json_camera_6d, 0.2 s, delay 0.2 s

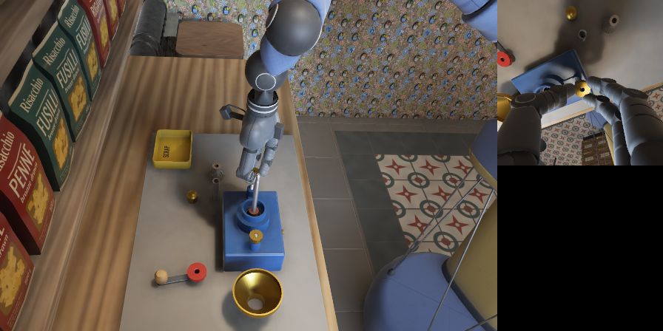R 12 13 932, -7 69 72, 42 -63 65, 14, tips 0 -19 174, 15 20 177, -15 15 176. Camera 843, 7 -69 -72
{"arm": {"position": [0.012, 0.013, 0.932], "rotation": [-0.904, -0.350, 0.247, 0.422, -0.629, 0.652], "gripper": 0.014, "thumb": [0.000, -0.019, 0.174], "index": [0.015, 0.020, 0.177], "middle": [-0.015, 0.015, 0.176]}}

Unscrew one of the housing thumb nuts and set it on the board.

{"arm": {"position": [0.019, -0.009, 1.020], "rotation": [-0.529, -0.635, 0.562, 0.845, -0.338, 0.413], "gripper": 0.000, "thumb": [0.000, -0.006, 0.169], "index": [0.015, 0.005, 0.171], "middle": [-0.015, 0.008, 0.174]}}
